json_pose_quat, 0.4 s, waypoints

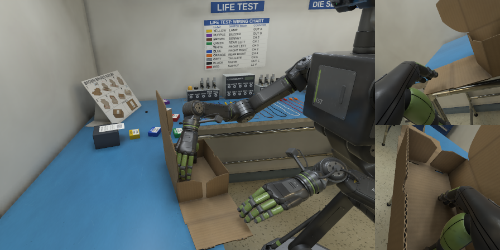R 554 -26 915, 2 2 -100, 32 95 2, 96, tips 15 -9 123, 21 106 124, 4 107 125, -13 107 122, -27 103 103. L 394 205 916, 57 -5 -82, -77 -37 -51, 96, tips 15 12 123, 21 -102 125, 4 -106 125, -13 -106 122, -28 -104 102. Base. Camera 589 655 1365, -4 -93 -38, -100 6 -4
{"right": {"position": [0.554, -0.026, 0.915], "rotation": [0.006, 0.161, 0.987, 0.010], "gripper": 0.096, "thumb": [0.015, -0.009, 0.123], "index": [0.021, 0.106, 0.124], "middle": [0.004, 0.107, 0.125], "ring": [-0.013, 0.107, 0.122], "little": [-0.027, 0.103, 0.103]}, "left": {"position": [0.394, 0.205, 0.916], "rotation": [0.148, -0.787, 0.540, -0.260], "gripper": 0.096, "thumb": [0.015, 0.012, 0.123], "index": [0.021, -0.102, 0.125], "middle": [0.004, -0.106, 0.125], "ring": [-0.013, -0.106, 0.122], "little": [-0.028, -0.104, 0.102]}, "base": [0.000, 0.000, 0.000]}

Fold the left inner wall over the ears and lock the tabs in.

{"right": {"position": [0.550, -0.031, 0.904], "rotation": [-0.005, 0.161, 0.987, -0.010], "gripper": 0.084, "thumb": [0.016, -0.008, 0.123], "middle": [0.005, 0.089, 0.127], "ring": [-0.013, 0.106, 0.122], "little": [-0.028, 0.104, 0.102]}, "left": {"position": [0.359, 0.205, 0.874], "rotation": [0.329, -0.786, 0.484, -0.201], "gripper": 0.095, "thumb": [0.015, 0.013, 0.123], "index": [0.021, -0.105, 0.124], "middle": [0.004, -0.107, 0.125]}, "base": [0.000, 0.000, -0.001]}
